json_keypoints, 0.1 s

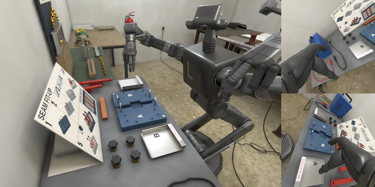R 432 -204 972, 0 0 -100, 35 94 0, 96, tips 15 -12 123, 23 106 124, 6 106 125, -10 40 66, -21 39 60. L 337 438 1159, 0 0 -100, -100 0 0, 96, tips 15 12 123, 23 -106 124, 6 -106 125, -10 -40 66, -22 -39 60. Base. Camera 677 658 1353, -28 -79 -55, -95 32 2
{"right": {"points": [431.6, -203.8, 1092.2, 411.8, -258.1, 972.1, 451.9, -149.3, 972.3], "thumb": [15.1, -12.3, 123.0], "index": [23.2, 105.6, 124.3], "middle": [5.9, 106.3, 125.3], "ring": [-10.2, 40.5, 66.4], "little": [-21.4, 39.2, 59.9]}, "left": {"points": [337.2, 438.0, 1278.5, 279.0, 437.6, 1158.6, 395.0, 437.7, 1158.4], "thumb": [15.0, 12.3, 123.0], "index": [23.2, -105.6, 124.3], "middle": [5.9, -106.2, 125.3], "ring": [-10.0, -40.1, 66.0], "little": [-21.7, -39.5, 59.9]}, "base": [0.0, 0.0, 0.000]}

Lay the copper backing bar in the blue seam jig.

{"right": {"points": [431.6, -203.6, 1092.1, 411.9, -257.9, 972.0, 452.0, -149.1, 972.3], "thumb": [14.9, -12.0, 123.1], "ring": [-10.3, 40.6, 66.3], "little": [-20.8, 39.2, 60.0]}, "left": {"points": [339.7, 448.7, 1268.1, 281.8, 441.7, 1148.3, 397.7, 445.4, 1148.2], "thumb": [15.0, 12.0, 123.1], "index": [23.3, -105.6, 124.3], "middle": [6.0, -106.2, 125.3], "ring": [-10.1, -40.2, 65.9], "little": [-21.5, -39.5, 59.7]}}
